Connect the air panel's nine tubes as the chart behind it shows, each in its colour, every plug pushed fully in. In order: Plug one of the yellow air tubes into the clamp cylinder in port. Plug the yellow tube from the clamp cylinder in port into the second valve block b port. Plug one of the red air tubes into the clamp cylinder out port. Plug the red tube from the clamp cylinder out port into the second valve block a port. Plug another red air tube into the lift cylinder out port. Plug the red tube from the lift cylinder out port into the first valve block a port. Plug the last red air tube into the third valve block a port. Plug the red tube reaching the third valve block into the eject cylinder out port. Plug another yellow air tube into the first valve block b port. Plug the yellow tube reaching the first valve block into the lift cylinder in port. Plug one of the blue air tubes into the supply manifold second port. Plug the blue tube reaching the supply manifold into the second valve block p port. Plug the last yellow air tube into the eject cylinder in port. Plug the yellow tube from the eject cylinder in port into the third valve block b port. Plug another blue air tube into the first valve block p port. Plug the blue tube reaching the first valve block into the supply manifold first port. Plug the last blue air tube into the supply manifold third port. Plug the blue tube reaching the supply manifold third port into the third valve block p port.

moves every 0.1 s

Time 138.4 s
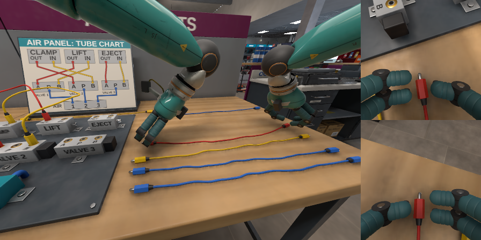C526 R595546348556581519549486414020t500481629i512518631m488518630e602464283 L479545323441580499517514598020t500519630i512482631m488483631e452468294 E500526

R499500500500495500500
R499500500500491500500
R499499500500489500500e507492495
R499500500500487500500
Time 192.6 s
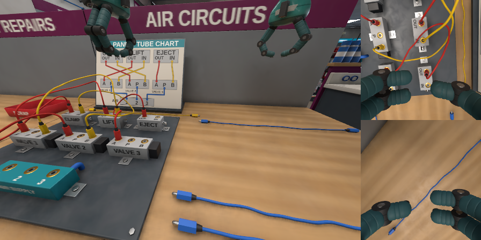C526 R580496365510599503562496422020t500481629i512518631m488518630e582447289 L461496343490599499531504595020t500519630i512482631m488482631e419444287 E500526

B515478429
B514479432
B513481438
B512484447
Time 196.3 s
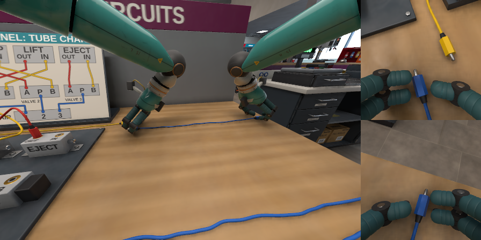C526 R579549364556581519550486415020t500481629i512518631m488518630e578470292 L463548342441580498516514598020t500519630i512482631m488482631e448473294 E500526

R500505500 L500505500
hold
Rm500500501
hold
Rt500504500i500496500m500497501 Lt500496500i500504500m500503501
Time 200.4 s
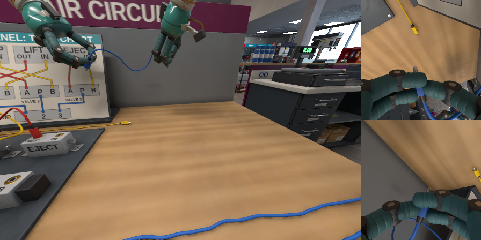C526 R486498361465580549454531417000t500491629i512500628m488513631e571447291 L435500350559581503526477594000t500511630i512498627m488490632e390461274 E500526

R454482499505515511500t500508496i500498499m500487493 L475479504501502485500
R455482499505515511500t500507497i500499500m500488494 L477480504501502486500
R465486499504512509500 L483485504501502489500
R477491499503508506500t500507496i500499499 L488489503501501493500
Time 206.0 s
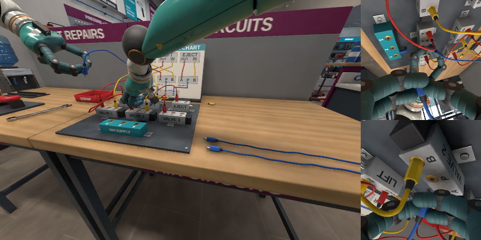C526 R461533363467571562433529431000t500491630i512500628m488512631e543469292 L430505354574567503524470592000t500511630i512500627m488490632e394469278 E500526

hold
Rt500508496i500498499m500486491
R500503500t500506497i500499499m500487492
R499507500500499499500
R499509500 Li500499501m500517488
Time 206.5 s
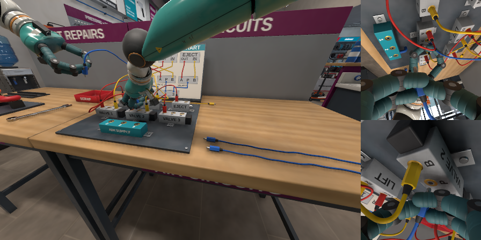C526 R461535363467571562434530431000t500491631i512500628m488512631e543470292 L430505354574567503524470592000t500511630i512500627m488490632e394469278 E500526

R500508501501500499500t500508495i500498498m500486491
R501506500t500510494i500497497m500485490
R501505499
R502505497t500510493i500498498m500489495
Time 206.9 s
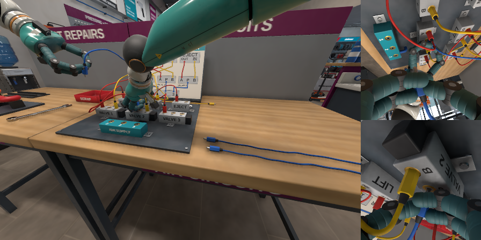C526 R461537363467570563434531431000t500491630i512499628m488512631e542471292 L430505354574567503524470592000t500511630i512500627m488490632e394469278 E500526

R502504496t500511492i500497498m500488495
R503504495t500513491i500495497m500487494
R504505495t500515489i500494496m500485492
R503506495498500499500t500516488i500493495m500483491
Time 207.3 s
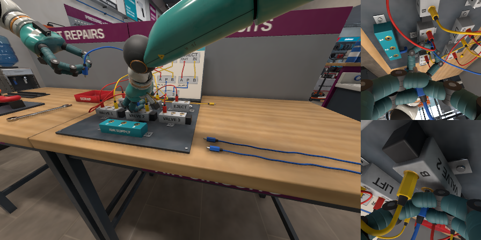C526 R462537362467570563434531431000t500491630i512499628m488512632e544471292 L430506354574567503524470592000t500511630i512500627m488490632e394470278 E500526

R503507495496500498500t500518486i500492494m500482490
R502508496494500497500
R502510497491500496500i500492494 Li500498502
R502511497489500494500m500481489
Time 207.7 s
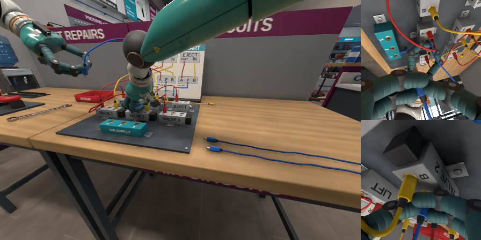C526 R462538362469575558435528429000t500491630i512498628m488513632e542471292 L430506354574567503524470592000t500511630i512500627m488490632e394470278 E500526

R502513496489500494500
R501512496492500496500
hold
hold
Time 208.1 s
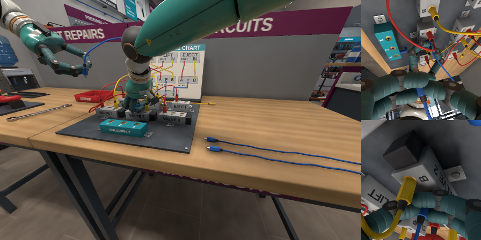C526 R462539362473582551436524427000t500491630i512498628m488513632e538472290 L430506354574567503524470592000t500511630i512500627m488490632e394470278 E500526

hold
hold
hold
R501507496m500482489
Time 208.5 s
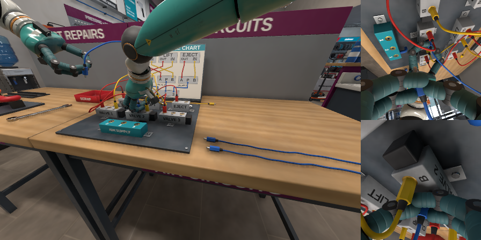C526 R462539362473582551436524427000t500491630i512498628m488513632e538472290 L430506354574567503524470592000t500511630i512500627m488490632e394470278 E500526

R501505497t500513489i500497496m500485491
R500503498t500502496i500508500m500495495
R500501499t500492500i500513501m500503498
R500499499t500490500i500517503m500505499 Li500498503m500518487
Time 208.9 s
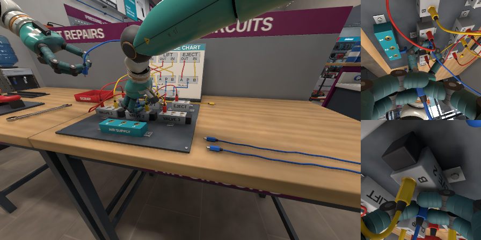C526 R462539361474583550436524427003t500489629i512504628m488513631e537472290 L430505354574567503524470592000t500511630i512500627m488490632e394469278 E500526

R500497501t500490501i500514503m500506500
R500496501t500495500m500504500
R500495499t500499500m500501500
R501488497501500501500 L502501499500499500500
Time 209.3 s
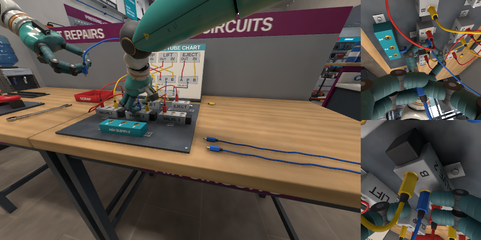C526 R462537361474583550437524427021t500480629i512517630m488518631e537471290 L430505354574567503524470592000t500511630i512499628m488490631e394469278 E500526

R503482494 L505501497500497500500
R505478492 L511501492499492501500
R505476490 L518501487499487501500
R505472489 L523501483499484501500t500487490i500499501m500518487
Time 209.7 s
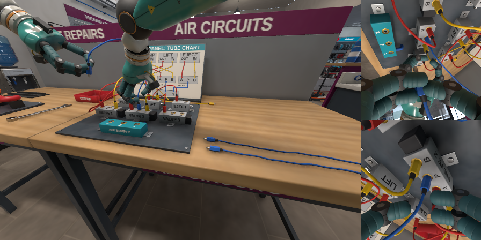C526 R464526358473582551436524427020t500481629i512518631m488518630e543463292 L436505350572568513510471595000t500511630i512499628m488490631e385469270 E500526

R505469489e514475501 L528502480498482501500t500485489i500501500m500519486
R506467490500499500500e513474500 L531502478498480501500t500483486i500503499m500521484
R508470485501496501500 L533504477498478501500t500484487i500502499
R511473478501493502500 L535505477498477501500t500484487i500501500
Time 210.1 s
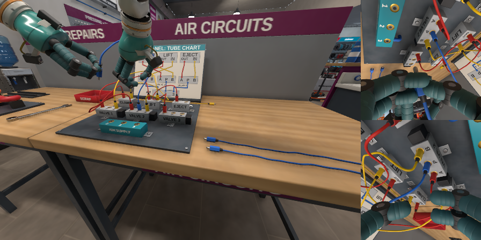C526 R467512351470581551439525425020t500481629i512518631m488518630e551452292 L449507341563570534480472594000t500511630i512500627m488490631e375464257 E500526

R515481469502488503500 L532515481498481500500t500485488i500499501m500520485e498483494
R518489461504483505500 L525525489499487500500t500484488
R521496457504480506500 L517536497499493500500t500488491i500497503m500518487
R521499455504478505500 L510544502
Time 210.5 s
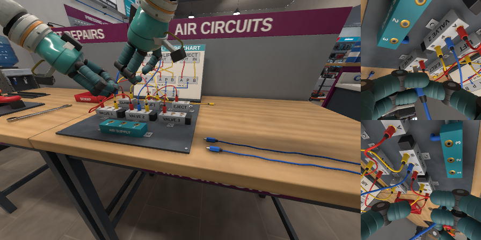C526 R475507334452575545458526413020t500481629i512518631m488518630e572448291 L459519337556571543465473590000t500511630i512500627m488490631e375461258 E500526

R520499456505478505500e550501489 L505542503i500497503
R519498456505479506500e546501487 L502535502
R516499463503483505500e537502487 L501525501
R512500474502487503500e525502490 L500516501
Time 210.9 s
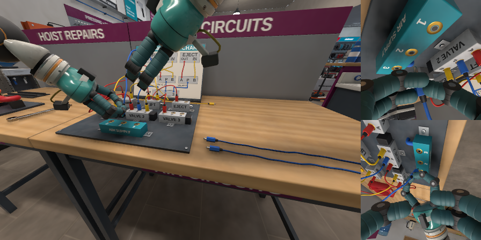C526 R483506316435568535481530406020t500481629i512518631m488518630e592448286 L460532338556571543465473590000t500511630i512500627m488490631e377469261 E500526

R506499486501492502500e513499494 L500506501
hold
L500500500
hold
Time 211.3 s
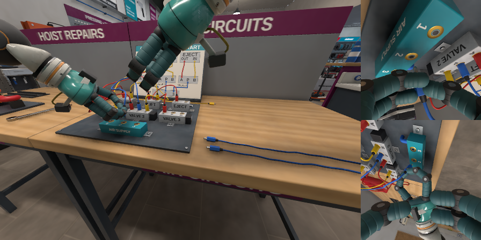C526 R484505314433567532485530406020t500481629i512518631m488518630e595448284 L460533338556571543465473590000t500511630i512500627m488490631e378469261 E500526

hold
hold
hold
hold
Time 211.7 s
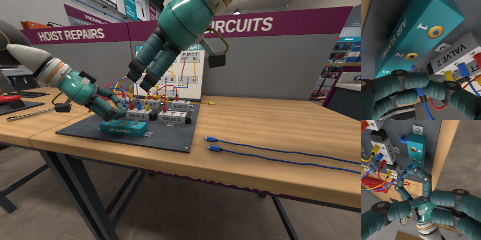C526 R484505314433567532485530406020t500481629i512518631m488518630e595448285 L460533338556571543465474590000t500511630i512500627m488490631e378469261 E500526

hold
hold
L499504500499500499500
L499508499
L499509499
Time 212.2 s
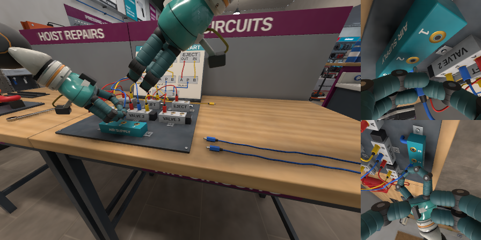C526 R484505314433567532485530406020t500481629i512518631m488518630e595448285 L460535338557571542465475590000t500511630i512500627m488490631e378470261 E500526

L500508500
L500507500499500500500
L499506499
L497505498t500486489i500498502m500519486
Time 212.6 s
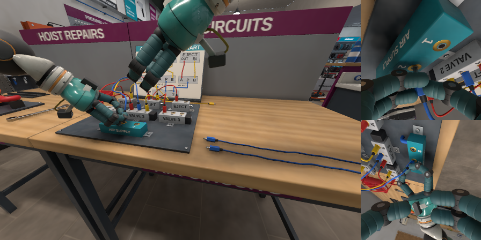C526 R484505314433567532485530406020t500481629i512518631m488518630e595448285 L460537338557571542465475590000t500511630i512500628m488490631e378472261 E500526

L496505497t500485488i500500501m500520485
R500500500 L495505496t500483486i500501500m500521484
L494506496
L493507495498500502500t500484487i500506494m500520486
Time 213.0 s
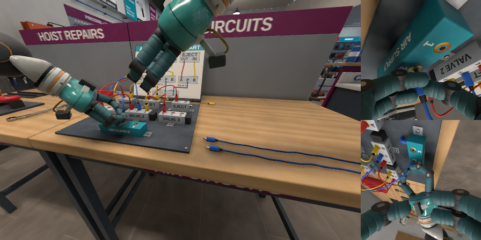C526 R484506314433567532485530406020t500481629i512518631m488518630e595448285 L459537337558570542465475590000t500511630i512500628m488490631e377472261 E500526

L493508495497500503500
L494509496495499506500
L495511496493499509500i500503497m500519487
L496512497492500510500
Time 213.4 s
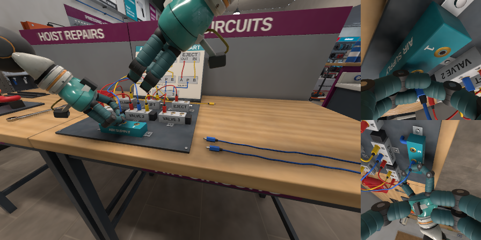C526 R484506314433567532485530406020t500481629i512518631m488518630e595448285 L458538337554575540466476591000t500511630i512502626m488490631e378470262 E500526

L496514496492500510500
L496513496494500507500
L495510496
hold
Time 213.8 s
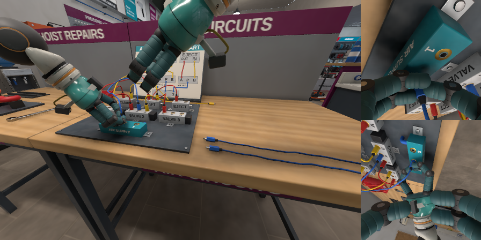C526 R484506314433567532485530406020t500481629i512518631m488518630e595448285 L458540337546582534468479592000t500511629i512502626m488489631e381469265 E500526

hold
L496508497t500487491i500502498m500514493
L497505498t500495497i500501499m500505498
L498503498t500501500i500499500m500499500
L499502499t500502500i500498500m500498500
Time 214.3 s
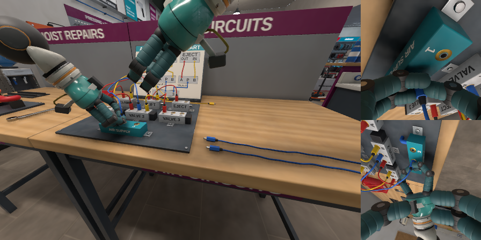C526 R484505314433567532485530406020t500481629i512518631m488518630e595448285 L458540337545583533468480593000t500512629i512501626m488488632e381469266 E500526

L500500500t500503500i500496500m500497500
R500499500 L501496501t500504500i500495500m500496500
R502492501 L501495501t500508500i500485503m500493499
R506485502500500499500 L500494500501500499500t500505500i500486504m500496499e499494498
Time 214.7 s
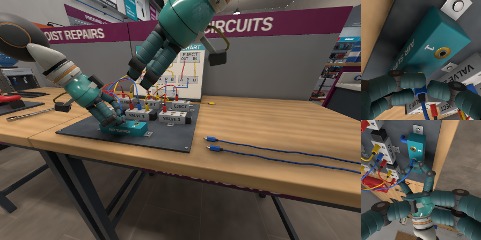C526 R484504314433567532485530406020t500481629i512518631m488518630e596447284 L458539337545583533468480593010t500517629i512495627m488484631e381469266 E500526

R516483505498500495500 L497487497i500488503
R528485510497499492500 L494480495501500499500i500494502
R540491513495499490500 L491473492
R547496516495499489500 L489466491t500499500
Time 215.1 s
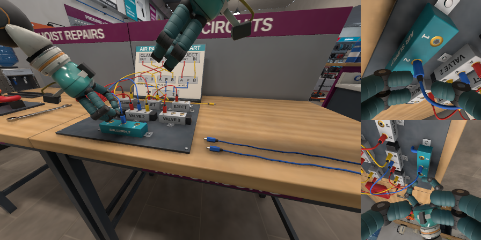C526 R496498318440575529489528405020t500481629i512518631m488518630e601439278 L455530335546582534468479592020t500520629i512483630m488482631e378464262 E500526

R549497516494498488500 L489459490
R549499516494498487500 L489456488499502501500
R549499516494498487500 L489460482498507504500i500499500
R549499517494498487500 L490467474498512507500
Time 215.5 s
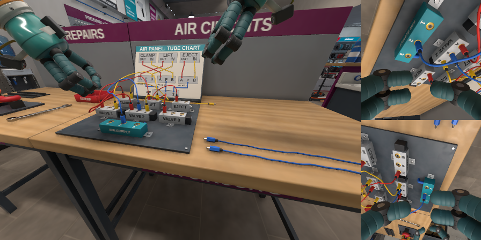C526 R518497325455587521496522402020t500481629i512518631m488518630e608439274 L450512329545583532472479594019t500519629i512483630m488482631e374455254 E500526

R549499517495499487500e505495494 L490475466497518511500
R549499517495499487500e502495496 L490480460496523514500
R550498517495499487500e501497498 L491483457495524516500
R550499517495499487500e499498500 L491483457495524516500
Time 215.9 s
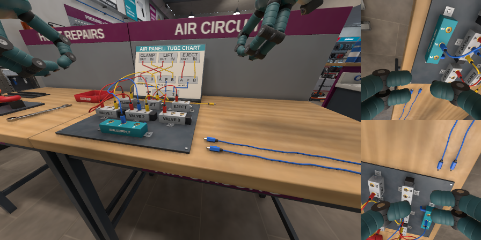C526 R540497333472595513502514401020t500481629i512518631m488518630e610438272 L446502312535592515506482598019t500519629i512482630m488482631e373448249 E500526

R550500517495499487500e496499503 L491485459495523515500
R549498517495498487500 L492486464496521513500
R549499517495498487500 L494491474496515510500
R548501517495499487500 L497495486497509506500
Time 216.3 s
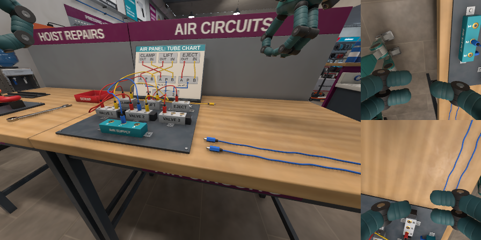C526 R563496340490599505506506400020t500481629i512518631m488518630e608438273 L442496296519598502537491593019t500519629i512482630m488482631e373445247 E500526

R548500517495499487500 L499498494
R545499515495499488500
R535499511496499490500
R524500508498499493500
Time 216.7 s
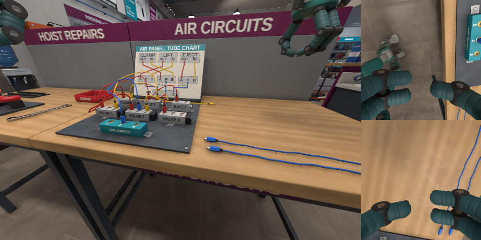C526 R580496346505600498508498400020t500481629i512518631m488518630e603439277 L441496295518598500540493591019t500519629i512482630m488482631e373444247 E500526

R512500505499500496500
R504501502
hold
hold
B501500500
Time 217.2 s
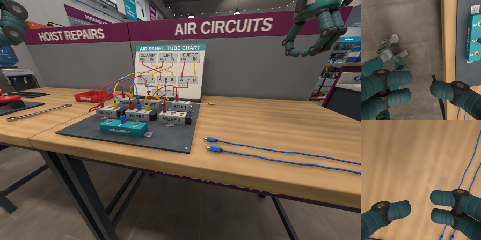C526 R585496348510599497508496400020t500481629i512518631m488518630e602440278 L441496295518598500540493591019t500519629i512482630m488482631e373444248 E500526

B508501505
B521503513
B535505521
B546507528
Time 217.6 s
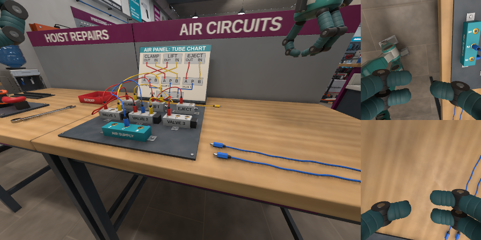C525 R585496348510600498508497400020t500481629i512518631m488518630e601440283 L441495295517598500540493591019t500519629i512482630m488482631e372445250 E500526

B554509533
R499500501 B558510535
B557510534
B552509532
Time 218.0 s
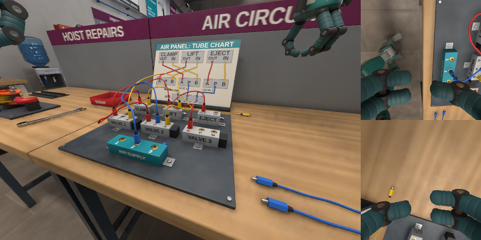C526 R585496348510599497508496400020t500481629i512518631m488518630e602439278 L441496295518598500540493591019t500519629i512482630m488482631e373444247 E500526

B543507527
B532505520
B518502511
hold
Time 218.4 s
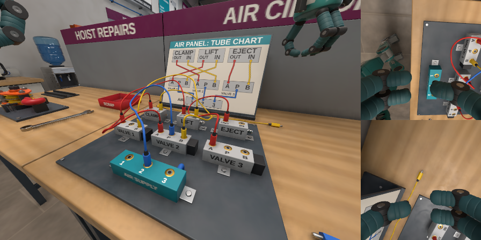C526 R585496348510599496508495400020t500481629i512518631m488518630e602439277 L441496295518598499540493591019t500519629i512482630m488482631e373444247 E500526

hold
hold
hold
hold
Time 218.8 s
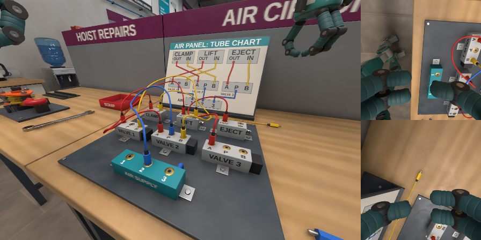C526 R585496348510599497508496400020t500481629i512518631m488518630e602440279 L441496295518598500540493591019t500519629i512482630m488482631e373444248 E500526

hold
hold
hold
hold
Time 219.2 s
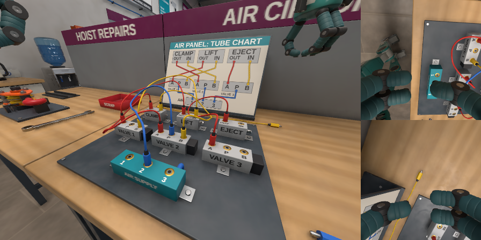C526 R585496348510599497508496400020t500481629i512518631m488518630e602440278 L441496295518598500540493591019t500519629i512482630m488482631e373444248 E500526

hold
R499509500499501497500
R499520500499502492500
R498535500498502487500
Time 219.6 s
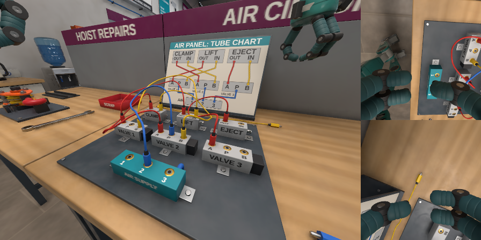C526 R585499348513599496507495400020t500481629i512518631m488518630e600441279 L441496295518598500540493591019t500519629i512482630m488482631e373444248 E500526

R497545501497503484500
R496550501496504482500
R497551501496504481500
R497551500497504481500
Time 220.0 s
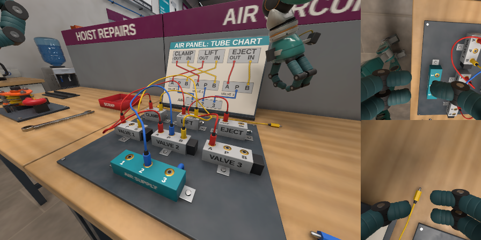C526 R584521348540591489499488401020t500481629i512518631m488518630e590451287 L441496295517598500540493591019t500519629i512482630m488482631e373444248 E500526

R497550500497503483500
R498544500498502487500
R499537500499501492500
R500526500500501496500
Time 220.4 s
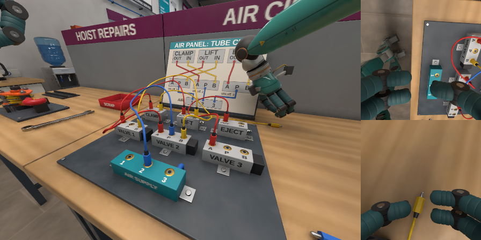C526 R584541348556581484493486401020t500481629i512518631m488518630e578465292 L441496295517598500540493591019t500519629i512482630m488482631e373444248 E500526

R500517500
R500508500
R500503500
hold
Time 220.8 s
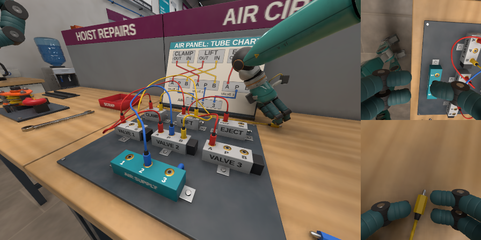C526 R584545348557580484492486401020t500481629i512518631m488518630e576469293 L441496295518598500540493591019t500519629i512482630m488482631e373444248 E500526

hold
R500503500500499500500
R501506500
R501508500
R501508500
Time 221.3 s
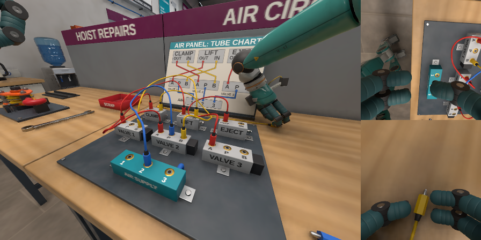C526 R584548348557580484493486401020t500481629i512518631m488518630e575470293 L441496295518598500540493591019t500519629i512482630m488482631e373444248 E500526

R500509500
R500508500
R500505500
hold
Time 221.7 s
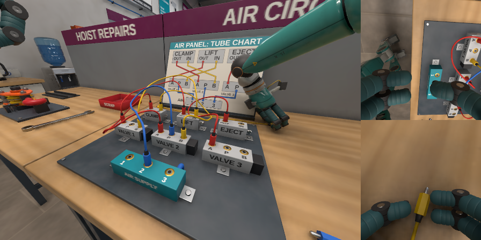C526 R584550348557580484493486401020t500481629i512518631m488518630e575472293 L441496295518598500540493591019t500519629i512482630m488482631e373444248 E500526

hold
R500501500t500505500i500496500m500497501
R500500500t500506500i500495500m500496501
Ri500495500m500496501
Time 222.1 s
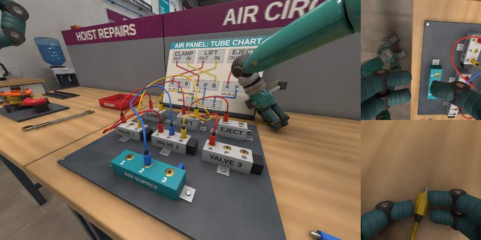C526 R584550347557580484493486401013t500485629i512514631m488516630e575472293 L441496295518598500540493591019t500519629i512482630m488482631e373444248 E500526

R501501501t500504500i500495500m500495500
R501502501i500495500m500495500
Rt500503500i500495500m500495500
Rt500503500i500495500
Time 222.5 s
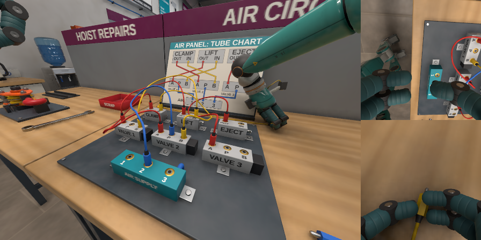C526 R585550348557580484493486401005t500488630i512509631m488513630e575472293 L441496295518598500540493591019t500519629i512482630m488482631e373444248 E500526

R500501500t500501500i500495500m500501501
Rt500502498i500498499m500498500
R500500500t500509493i500495496m500493496 L501500502
R500498500t500514489i500491492m500488493 L504500507500500501500
